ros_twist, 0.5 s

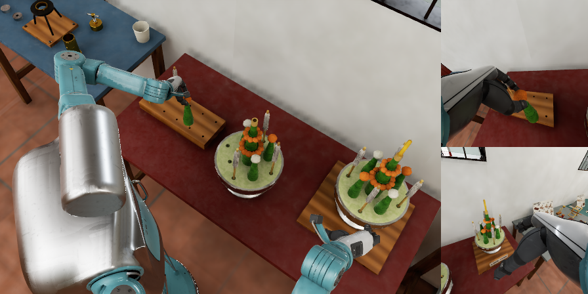R 573 -236 552, 17 55 -82, 96 -29 0, 96, tips 15 -12 123, 21 106 124, 4 106 125. L 363 453 305, 31 -9 -95, -30 -96 0, 11, tips 21 -28 124, 21 -68 126, 5 -40 64. Camera 165 -466 1533, 18 48 -86, 94 -33 1

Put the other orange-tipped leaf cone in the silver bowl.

right_twist: {linear: {x: 0.000, y: 0.000, z: 0.000}, angular: {x: 0.00, y: 0.00, z: 0.00}}
right_gripper: {position: 0.096}
right_thumb: {thumb_x: 0.000, thumb_y: 0.000, thumb_z: 0.000}
right_index: {index_x: 0.000, index_y: 0.000, index_z: 0.000}
right_middle: {middle_x: 0.000, middle_y: 0.000, middle_z: 0.000}
left_twist: {linear: {x: 0.079, y: -0.186, z: 0.061}, angular: {x: 0.00, y: -0.01, z: -0.67}}
left_gripper: {position: 0.000}
left_thumb: {thumb_x: 0.000, thumb_y: 0.000, thumb_z: 0.000}
left_index: {index_x: 0.000, index_y: 0.000, index_z: 0.000}
left_middle: {middle_x: 0.000, middle_y: 0.000, middle_z: 0.000}
